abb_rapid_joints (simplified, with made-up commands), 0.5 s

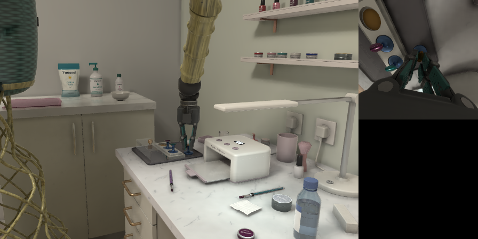R joints 98 26 39 100 90 42 19, 688 -138 47, 0 0 -100, 79 -61 0, 13. Torso joints 799. Camera 126 -1118 394, 46 86 -22, 88 -47 1
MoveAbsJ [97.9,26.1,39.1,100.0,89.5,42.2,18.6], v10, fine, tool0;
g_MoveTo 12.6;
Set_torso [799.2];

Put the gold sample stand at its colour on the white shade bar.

MoveAbsJ [100.5,27.0,39.5,102.0,90.9,43.6,18.2], v30, fine, tool0;
g_MoveTo 7.5;
